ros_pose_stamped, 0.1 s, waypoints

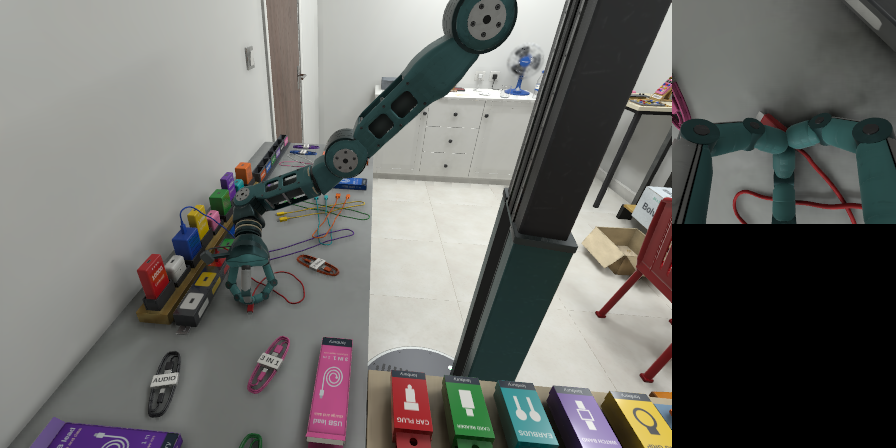R 454 265 3, -18 43 -88, 34 -81 -47, 2, tips 0 -6 133, 9 5 136, -9 5 136. Base. Camera 106 762 580, 24 -81 -53, -96 -30 1
pose: {position: {x: 0.4540, y: 0.2645, z: 0.0034}, orientation: {x: -0.951, y: -0.192, z: 0.047, w: 0.237}}
gripper: {position: 0.0016}
thumb: {thumb_x: 0.0000, thumb_y: -0.0056, thumb_z: 0.1335}
index: {index_x: 0.0094, index_y: 0.0055, index_z: 0.1362}
middle: {middle_x: -0.0093, middle_y: 0.0054, middle_z: 0.1360}
base: {forward: 0.0000, left: 0.0000, turn_left: 0.000}

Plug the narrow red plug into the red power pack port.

pose: {position: {x: 0.4527, y: 0.2641, z: 0.0126}, orientation: {x: -0.951, y: -0.191, z: 0.050, w: 0.237}}
gripper: {position: 0.0000}
thumb: {thumb_x: 0.0000, thumb_y: -0.0027, thumb_z: 0.1319}
index: {index_x: 0.0009, index_y: 0.0010, index_z: 0.1299}
middle: {middle_x: -0.0013, middle_y: 0.0009, middle_z: 0.1301}
base: {forward: 0.0000, left: 0.0000, turn_left: 0.001}
